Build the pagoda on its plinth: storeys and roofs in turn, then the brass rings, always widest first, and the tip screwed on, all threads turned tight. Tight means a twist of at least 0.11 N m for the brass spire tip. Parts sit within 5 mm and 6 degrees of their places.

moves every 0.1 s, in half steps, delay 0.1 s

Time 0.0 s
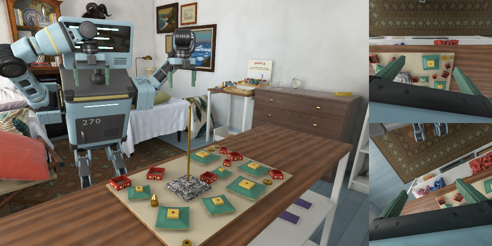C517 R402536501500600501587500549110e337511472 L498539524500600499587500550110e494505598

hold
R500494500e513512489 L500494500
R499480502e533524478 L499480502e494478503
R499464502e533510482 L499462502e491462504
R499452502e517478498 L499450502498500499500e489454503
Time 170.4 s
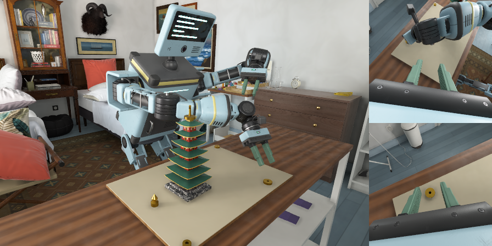C517 R582602445533574442413500451045e487555476 L572544507470574440411500545037e599523614

R503530497
hold
hold
hold
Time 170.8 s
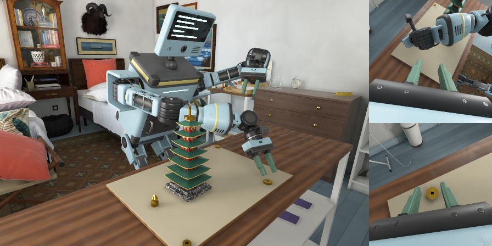C517 R583606445533574442413500451045e488557477 L572544507470574440411500545037e599523614

hold
hold
R503518497
R505536496
R503544497
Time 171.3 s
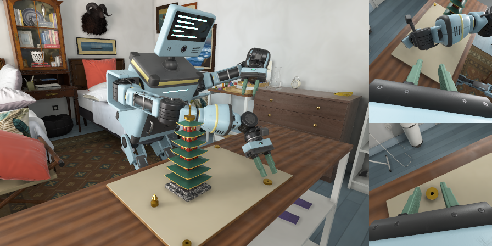C517 R583610444533574442413500451045e488559478 L572544507470574440411500545037e599523614

R502538499
R500522500
hold
R498502501
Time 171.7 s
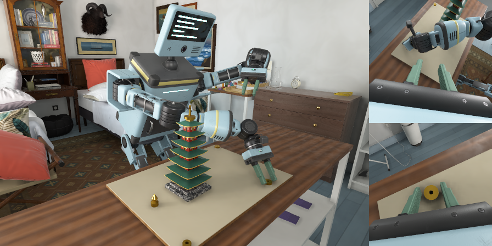C517 R584615444533574442413500451045e489562479 L572544507470574440411500545037e599523614

R500502500500502500493
hold
hold
R499502498501500502493
hold
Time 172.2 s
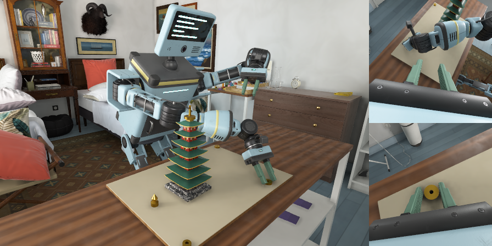C517 R584615445533574441413500451033e489562480 L572544507470574440411500545037e599523614

R499502498500500500493
hold
R500502500500500500493
hold
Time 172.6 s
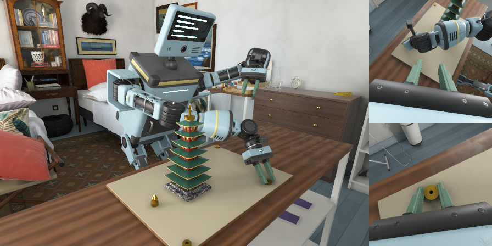C517 R584615444533574442413500451032e489562479 L572544507470574440411500545037e599523614

hold
R499476498
R497448500
R487420497500498500500
R476406496
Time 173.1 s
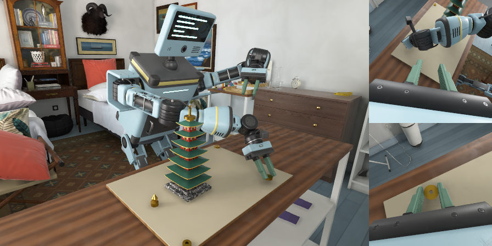C517 R582605444533574442413500451032e487557476 L572544507470574440411500545037e599523614

R458406490500496500500e453442446
R445412491500494500500
R437416490500494500500
R434416490500494500500
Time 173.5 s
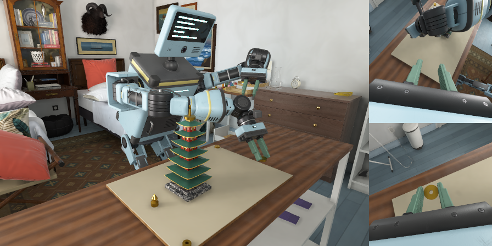C517 R571586443536574443415500447032e475546464 L572544507470574440411500545037e599523614

R434418490501494502500
R434418490501496502500
R436418488500496500500
R436418488500494500500
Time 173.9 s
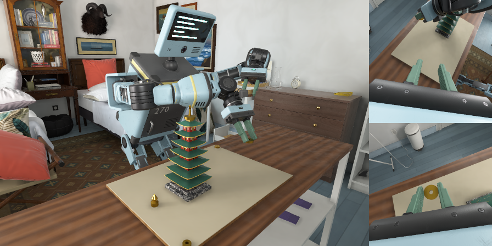C517 R557568440538574444417500444032e461537456 L572544507470574440411500545037e599523614

R434418490500494500500
R434418490500494500500
R434422490500494500500
R431424489501494502500e435464491
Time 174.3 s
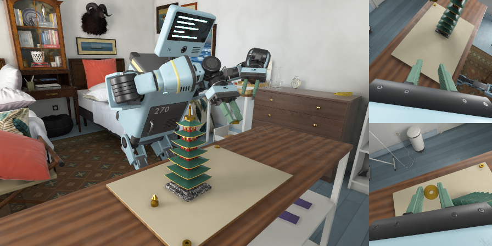C517 R543551438541574446420500440032e447530452 L572544507470574440411500545037e599523614

R427428488501494502500
R423432489500494500500
R417442488500492500500
R412454487500492500500
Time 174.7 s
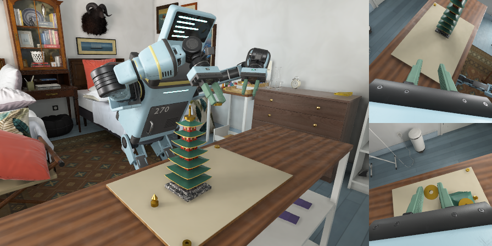C517 R526536436543574449424500436032e432525451 L572544507470574440411500545037e599523614

R410476486501492502500
R419498487501492502500
R445520491
R476532496500498500500
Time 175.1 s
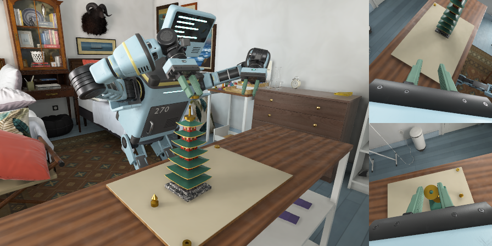C517 R509535433546574451427500432032e415528451 L572544507470574440411500545037e599523614

R494524499
hold
hold
hold
hold
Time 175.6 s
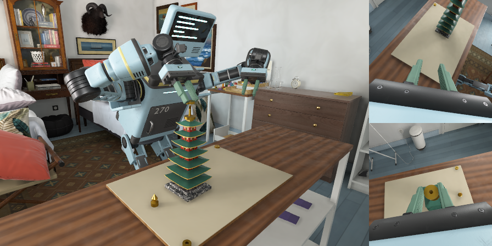C517 R508538433546574451427500431032e414530450 L572544507470574440411500545037e599523614

R502506499
R502514499
R502518499
R500516500
R500516500e496500501
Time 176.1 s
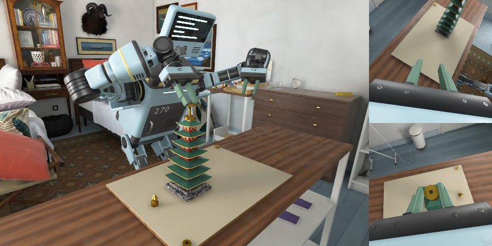C517 R509540433546574451427500431032e413532450 L572544507470574440411500545037e599523614

R500516500
hold
hold
hold
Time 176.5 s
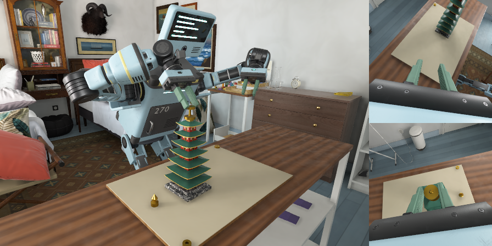C517 R509542433546574451427500431032e412531450 L572544507470574440411500545037e599523614

R500506497
R502504496
R503502497
R503500500
hold
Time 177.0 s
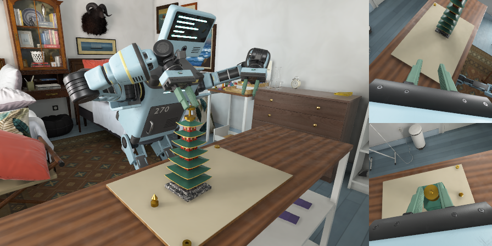C517 R509542433546575451427500431032e413531450 L572544507470574440411500545037e599523614

R500498503
hold
R498500501
R497500500
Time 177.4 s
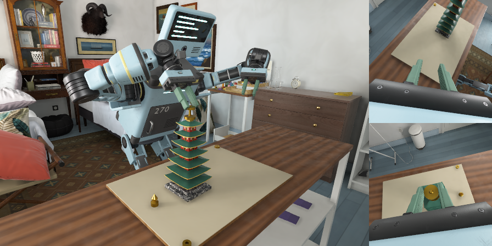C517 R509542433546574451427500431032e412531450 L572544507470574440411500545037e599523614

hold
R499500498
R500500497
hold
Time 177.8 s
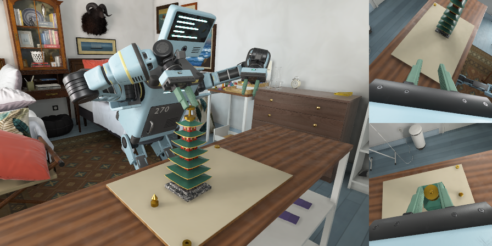C517 R508542433546574451427500431032e412532450 L572544507470574440411500545037e599523614

R501500502
R501502502
R500504500
R500504500
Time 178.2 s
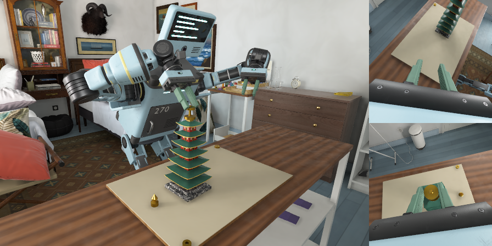C517 R508543433546574451427500431032e412532450 L572544507470574440411500545037e599523614

hold
hold
R500512500
R500522500
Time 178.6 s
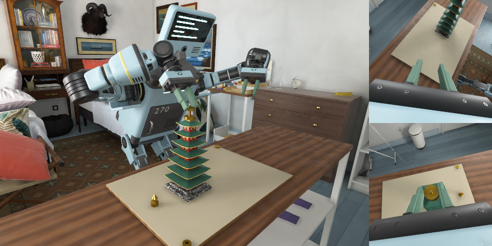C517 R509544433546574451427500431032e412532450 L572544507470574440411500545037e599523614

R500524500
R500518500
R500512500
hold
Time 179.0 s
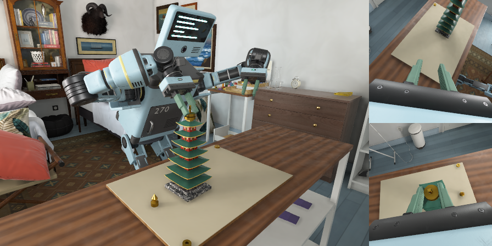C517 R509548433546574451427500431032e411534450 L572544507470574440411500545037e599523614

hold
R500500500500500500512
hold
hold
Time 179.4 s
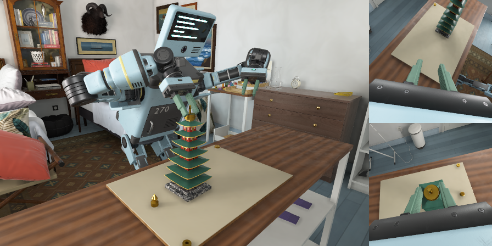C517 R509548433546574451427500431044e411534450 L572544507470574440411500545037e599523614

hold
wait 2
R486484514
R473468530500500500497
R466458544
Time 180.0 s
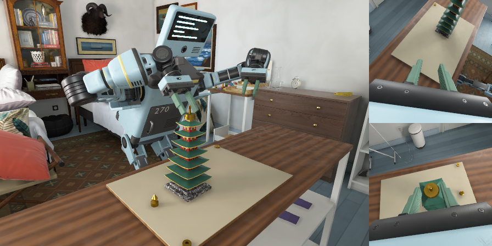C517 R506545436546574451427500431041e409533451 L572544507470574440411500545037e599523614

R474464553
R507494562500496500500e511482501
R542530566500494500500
R561550567501492502500
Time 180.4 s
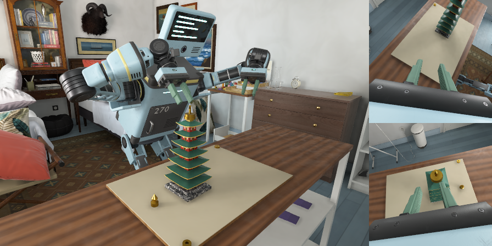C517 R506543449547574452429500430041e412530451 L572544507470574440411500545037e599523614

R566554567500492500500
R566556567500492500500
R563556567500492500500e573506497
R562556568502492499500e575504503
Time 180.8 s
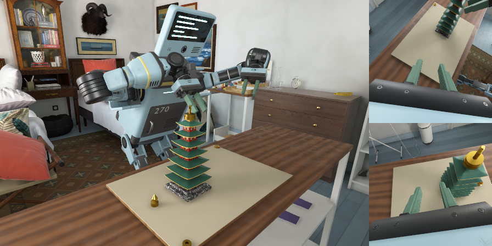C517 R520556463549574455433499426041e428532449 L572544507470574440411500545037e599523614

R560556572502492499500
R553556576500492500500
R547556578500492500500
R544556581500492500500
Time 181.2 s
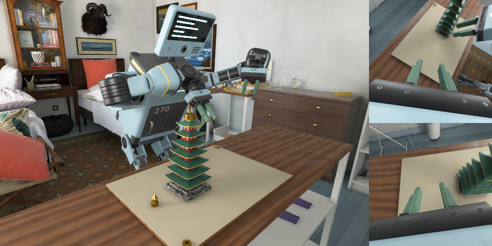C517 R532568480552574458437500422041e446535451 L572544507470574440411500545037e599523614

R539556585500492500500e582522523
R533554587502492499500e578520529
R529554588502492499500e576524533
R524556589500492500500e577528537
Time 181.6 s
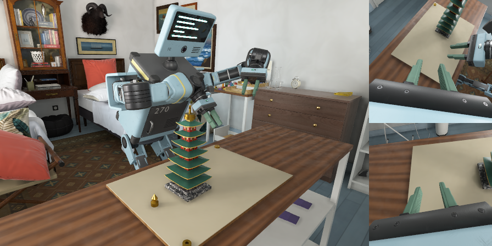C517 R539580498554574461442500419041e464540457 L572544507470574440411500545037e599523614

R521554591500492500500e576530541
R520554593500492500500e574530548
R518554591500494500500e572530555
R516558585500494500500e563536554
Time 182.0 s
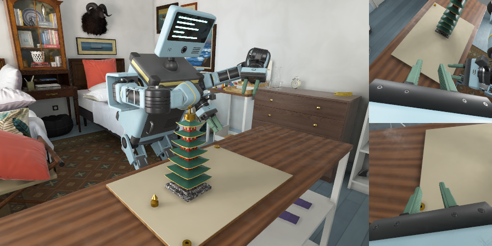C517 R544592518556574464446500416041e480546468 L572544507470574440411500545037e599523614

R514562574502494499500e550538547
R508558548502496499500
R504552523
R501532507500498500500
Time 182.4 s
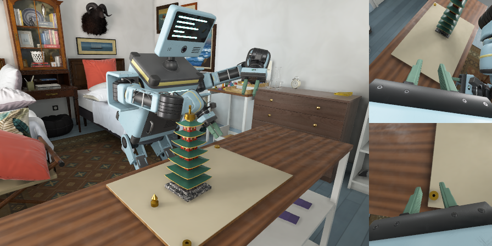C517 R546606529557574466448500414041e488554476 L572544507470574440411500545037e599523614

hold
hold
hold
hold
R497520497
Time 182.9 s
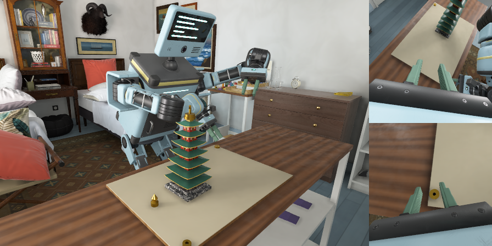C517 R546606529558574466449500414041e488555476 L572544507470574440411500545037e599523614

R496540495
R497546497
R500540497
R500526500
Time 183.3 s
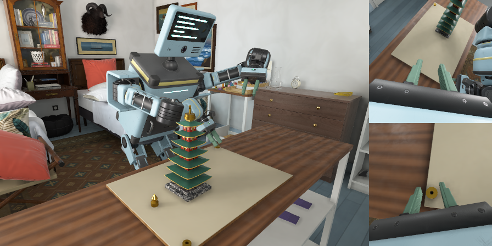C517 R545615529558574466449500414041e487560476 L572544507470574440411500545037e599523614

hold
hold
R500500500500500500493
hold
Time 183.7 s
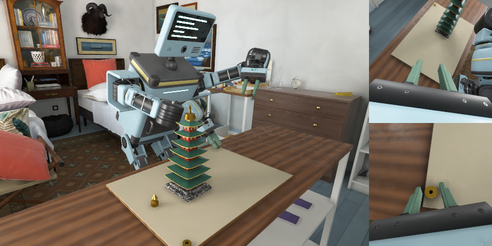C517 R545616528558574466449500414038e487561476 L572544507470574440411500545037e599523614

hold
R500502500500500500493
hold
R500502500500500500493
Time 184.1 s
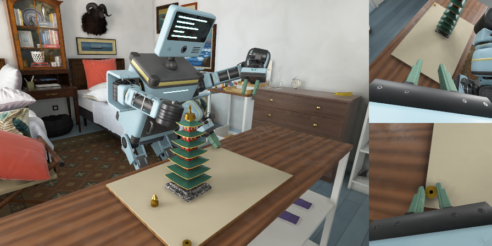C517 R545616529558574466449500414027e487561476 L572544507470574440411500545037e599523614

hold
R500502500501500502493
hold
hold
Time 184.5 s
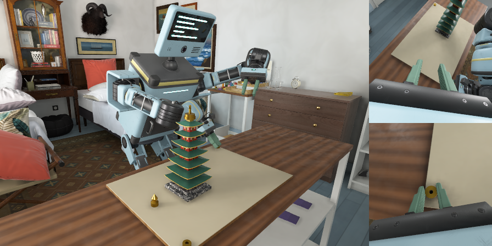C517 R545616529558574466449500414026e487561476 L572544507470574440411500545037e599523614

R499476498
R498448494e499464493
R493422479500502500500
R488414463500504500500
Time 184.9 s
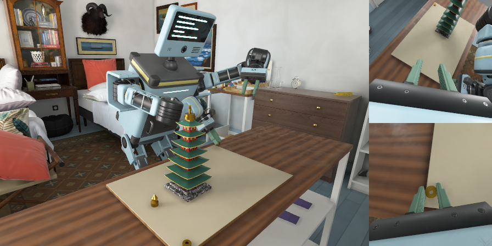C517 R544606527557574466449500414026e486555474 L572544507470574440411500545037e599523614

R478420443500506500500
R472432425500506500500
R468438417497506500500e430456444
R468438417497508500500e428456451
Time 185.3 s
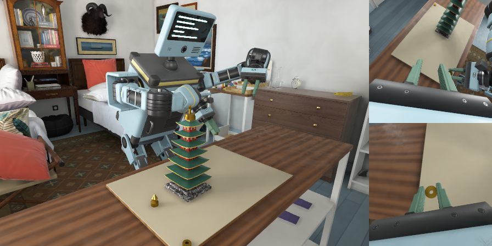C517 R539590512556574463445500416026e474545463 L572544507470574440411500545037e599523614

R469440419500508500500e423460457
R469440416500508500500
R468442415500508500500
R468442417500506500500
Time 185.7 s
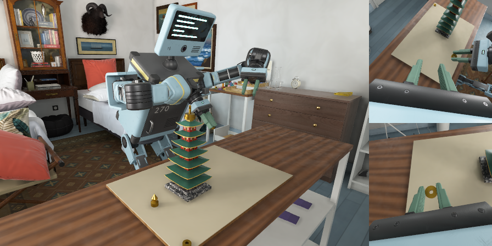C517 R532577494554574460440500420026e456538454 L572544507470574440411500545037e599522614

R468440417498506501500
R468440417498508501500
R468440417500508500500
R468440417500508500500e424476493
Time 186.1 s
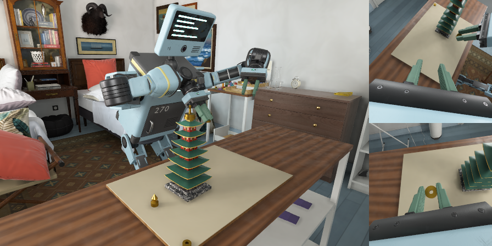C517 R525564476552574458437500423026e438534450 L572544507470574440411500545037e599522614

R466440419500508500500
R466440419500508500500
R468440417498508501500
R468442417498508501500
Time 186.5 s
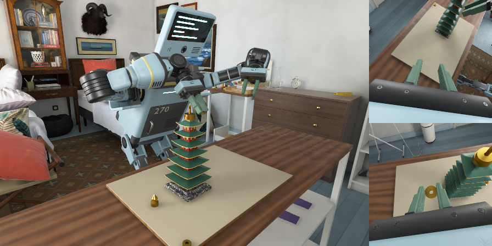C517 R517549456549574454432500427026e424530450 L572544507470574440411500545037e599523614

R468440417500508500500
R468442417500506500500
R468444420500506500500e468488506
R471454428500506500500e477486506
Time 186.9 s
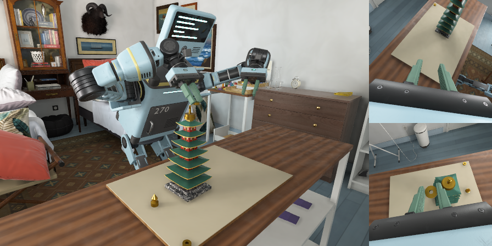C517 R510536439547575453429500430026e416528451 L572544507470574440411500545037e599523614

R479484450498506501500
R490516472
R495518488
hold
